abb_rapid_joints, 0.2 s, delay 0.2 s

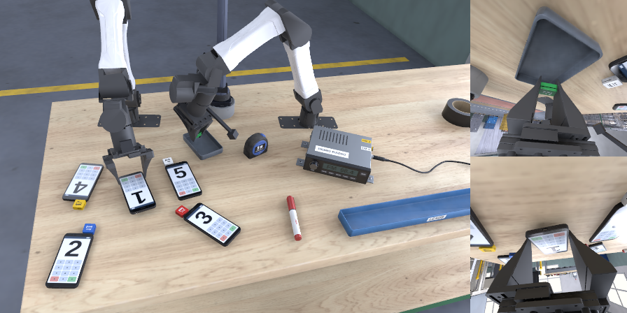R joints 7 -8 137 21 82 -12, 350 -252 25, 47 19 -86, -36 93 1, 67. L joints 68 23 97 48 67 -62, 179 -79 31, -29 -32 -90, 73 -68 1, 25. Camera 1097 -57 765, -74 8 -66, 6 100 6
T_ROB_R: MoveAbsJ [6.8,-8.3,137.4,21.0,82.4,-12.5], vmax, fine, tool0;
T_ROB_R: g_MoveTo 67.2;
T_ROB_L: MoveAbsJ [68.3,23.1,97.3,47.8,67.3,-62.2], vmax, fine, tool0;
T_ROB_L: g_MoveTo 25.1;

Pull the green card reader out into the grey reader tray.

T_ROB_R: MoveAbsJ [6.8,-6.9,139.0,18.5,82.3,-12.4], vmax, fine, tool0;
T_ROB_R: g_MoveTo 57.2;
T_ROB_L: MoveAbsJ [68.3,23.9,98.9,45.5,67.3,-62.2], vmax, fine, tool0;
T_ROB_L: g_MoveTo 15.1;
